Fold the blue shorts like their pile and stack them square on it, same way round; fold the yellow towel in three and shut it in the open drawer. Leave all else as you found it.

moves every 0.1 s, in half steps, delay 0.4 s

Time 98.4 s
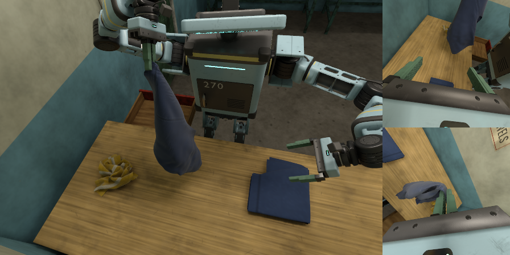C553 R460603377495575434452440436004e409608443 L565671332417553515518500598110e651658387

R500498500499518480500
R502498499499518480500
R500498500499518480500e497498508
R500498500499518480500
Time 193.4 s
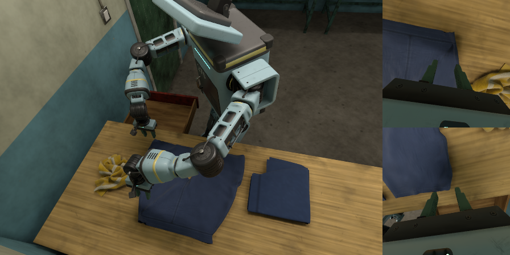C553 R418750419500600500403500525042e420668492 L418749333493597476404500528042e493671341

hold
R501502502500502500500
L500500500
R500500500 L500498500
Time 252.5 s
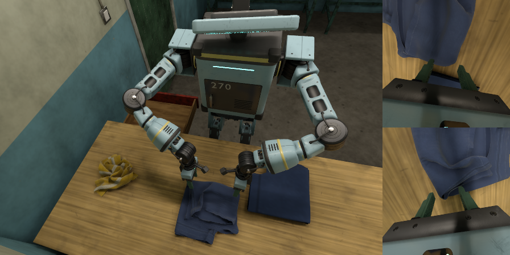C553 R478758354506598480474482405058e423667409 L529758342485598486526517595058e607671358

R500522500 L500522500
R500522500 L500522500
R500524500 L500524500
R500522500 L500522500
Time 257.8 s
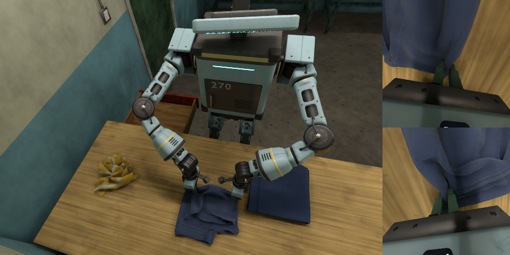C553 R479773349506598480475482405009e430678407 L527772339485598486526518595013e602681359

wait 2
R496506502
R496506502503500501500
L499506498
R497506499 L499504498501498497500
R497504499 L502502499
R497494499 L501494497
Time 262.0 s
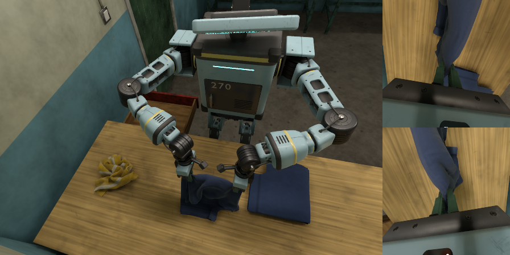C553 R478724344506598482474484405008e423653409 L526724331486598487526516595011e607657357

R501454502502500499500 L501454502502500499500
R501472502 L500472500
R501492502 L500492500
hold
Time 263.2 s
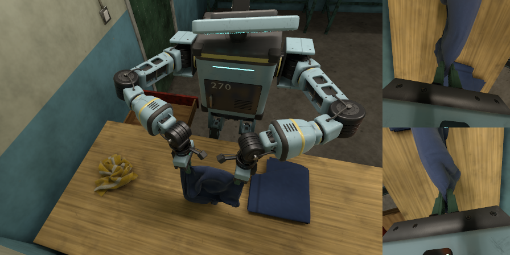C553 R478707345506598483474486405008e422644411 L526707332486598489526514595011e608648358

hold
hold
hold
hold
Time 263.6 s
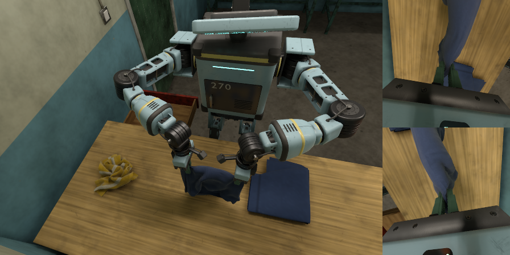C553 R478706345506598484474486405008e423644411 L526707332486598489526514595011e608648358

hold
hold
hold
hold
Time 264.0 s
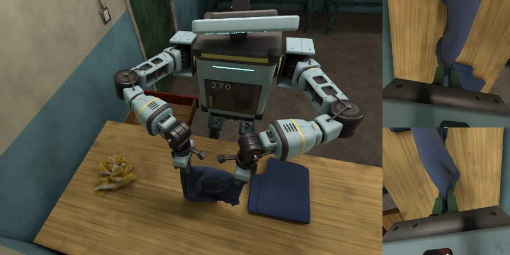C553 R478706345506598483474486405008e423644411 L526707332486598489526514595011e608648358

hold
hold
hold
hold
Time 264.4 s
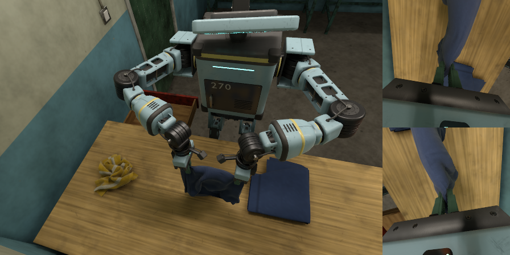C553 R478706345506598484474486405008e423644411 L526707332486598489526514595011e608648358

hold
hold
hold
hold
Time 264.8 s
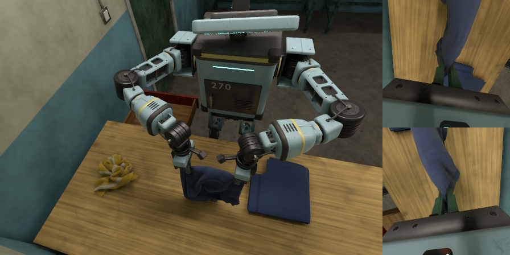C553 R478706345506598483474486405008e423644411 L526707332486598489526514595011e608648358

hold
hold
hold
hold
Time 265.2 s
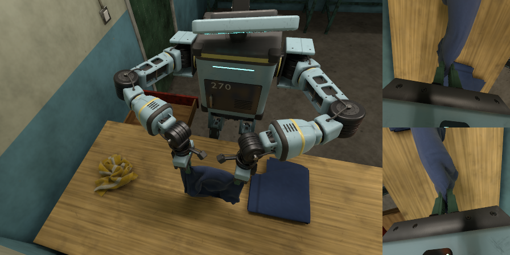C553 R478706345506598484474486405008e423644411 L526707332486598489526514595011e608648358

hold
hold
hold
hold
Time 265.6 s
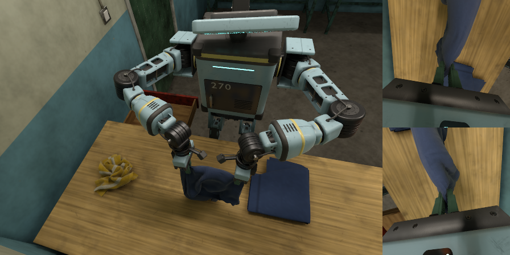C553 R478706345506598484474486405008e423644411 L526707332486598489526514595011e608648358

hold
hold
hold
hold
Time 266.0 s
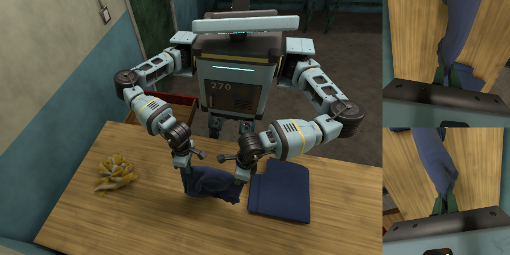C553 R478706345506598484474486405008e423644411 L526707332486598489526514595011e608648358

hold
hold
hold
hold
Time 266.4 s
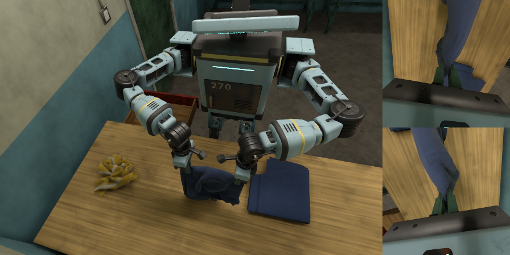C553 R478706345506598484474486405008e423644411 L526707332486598489526514595011e608648358

R508498498500490500500 L510498515501488502500
R515498494500478500500 L518496531501478502500
R518496495500474500500 L521494536500476500500e521484505
R516496496500474500500 L521496536502476499500
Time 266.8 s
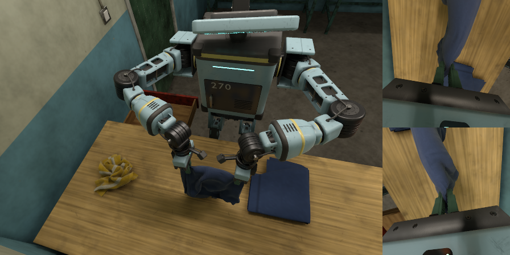C553 R478706345506598484474486405008e423644411 L526707332486598489526514595011e608648358

R516498496500474500500e512498492 L519498537502474499500
R516498496500476500500 L519496537500474500500
R517496494500476500500 L519496537500476500500
R518498495502474499500 L520498539502476499500
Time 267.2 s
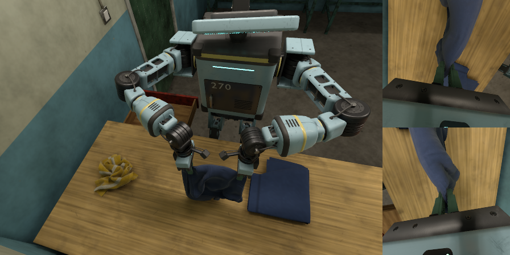C553 R481706344508598485486486402008e424645409 L529706337487598487514514598011e611646358

R521498496500474500500 L517498538502474499500
R523498497500474500500 L515498537500474500500
R526500498500474500500 L513500538500474500500
R528500497500474500500 L514500540500474500500
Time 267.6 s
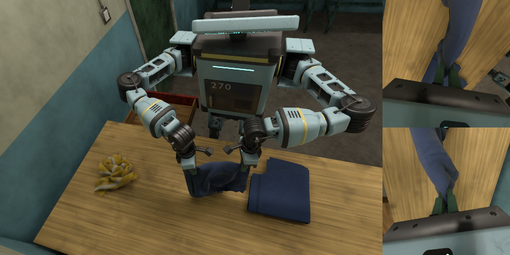C553 R484706343511599487505486401008e427645408 L533706345490598485495514599011e615644360

R527498495500474500500 L514500540502474499500e499486503
R528498497500474500500 L513500538502474499500
R526498498499474498500e519498488 L511500539500474500500
R523500497499476498500 L510500537500476500500
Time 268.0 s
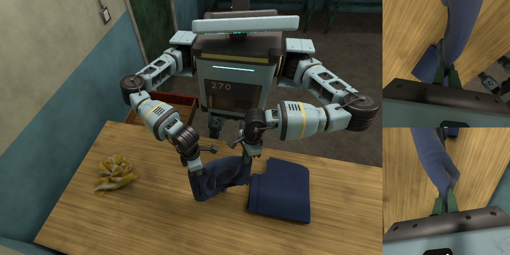C553 R489706342513599490525487404007e430646405 L536705354493598484475514596011e617643360

R514498497498486501500 L507498523500486500500
R504500500500494500500
hold
R498500501500500500500 L500500500
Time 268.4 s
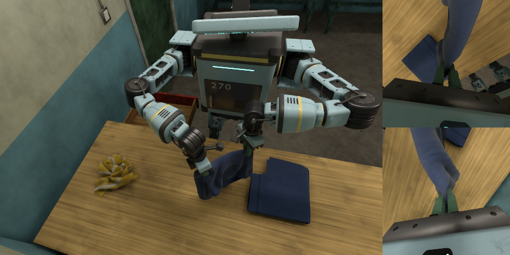C553 R495706341516599493543487411007e434647402 L539706363496598483456514589011e617641361

R500498500
hold
R498498501 L498500501
R493498504 L494500501 B500501502
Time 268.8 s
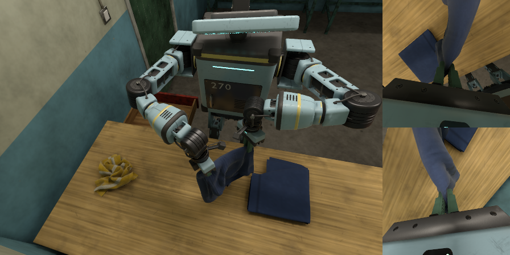C553 R497706341516598494549486414007e436647401 L540705366497598483451514586011e616641361

R488498506500502500500 L487500502500502500500 B501503505
R484500508500504500500 L487498505500504500500 B501504507
R480500508500504500500 L484500504500504500500 B501504508
R474500511500504500500 L479500506500504500500 B502505510
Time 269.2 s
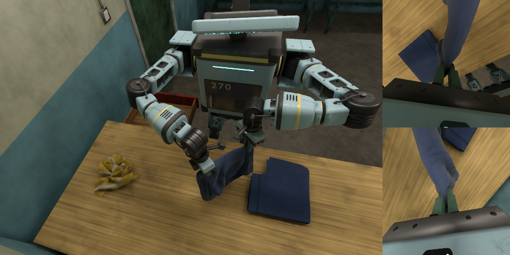C553 R497706341516599493549486414007e436647401 L540705366497598483451514586011e616641361

R467498515500504500500 L471498508500504500500 B502506512
R463498516500504500500 L468500507500506500500 B502507514
R460500518500506500500 L469500509500508500500 B502508515
R459498521500508500500e465492527 L465500511501508502500 B503509517
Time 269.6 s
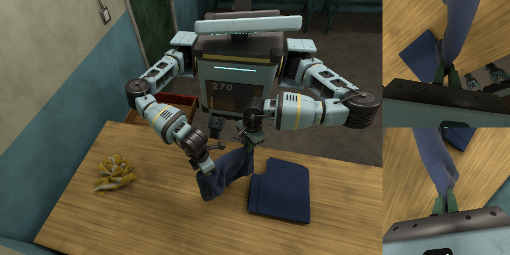C553 R497706341516599493549486414007e434647400 L540706366498599483451514586011e616640360

R454498524500508500500 L461500511501506502500 B503510518
R449500524500506500500 L456498511500508500500 B503511519
R447502525502508499500 L455500512500508500500 B503511520
R446498526500508500500 L453500513500508500500 B503511521
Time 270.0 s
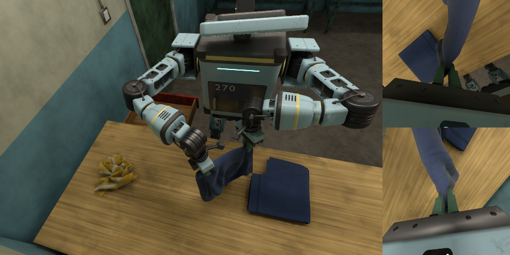C553 R496706341516598493549486414007e432648399 L540705366498598483451514586011e616640361

R442498527500508500500 L451500514500510500500e449492497 B504512523
R443500529500510500500e456496541 L451498514500510500500 B504512523
R442500527501510502500e457494542 L451498514500510500500 B503512523
R440496528501508502500 L449498515500510500500 B503512523
